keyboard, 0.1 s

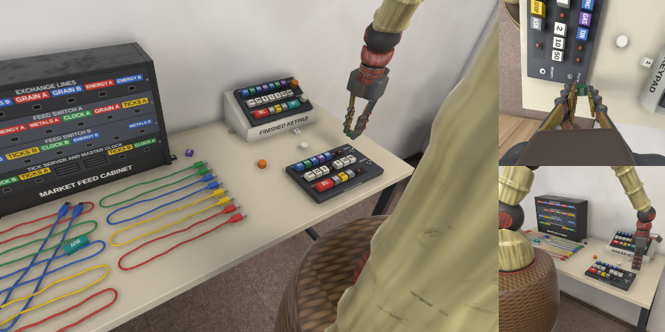R 334 487 758, 0 100 1, -70 -1 72, 21. Base. Camera 570, 2 65 76, 100 -3 0

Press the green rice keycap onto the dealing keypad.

> a14 s14 e3 x5
